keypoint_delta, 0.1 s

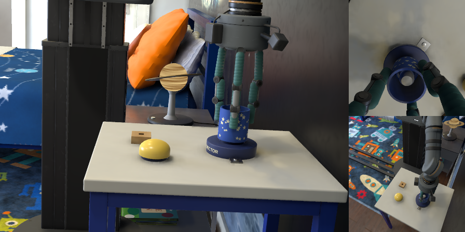R 134 236 977, 0 100 0, -14 0 -99, 55. Camera 308, 2 24 97, 100 -7 0

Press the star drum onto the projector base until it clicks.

R500505500499500492501500508
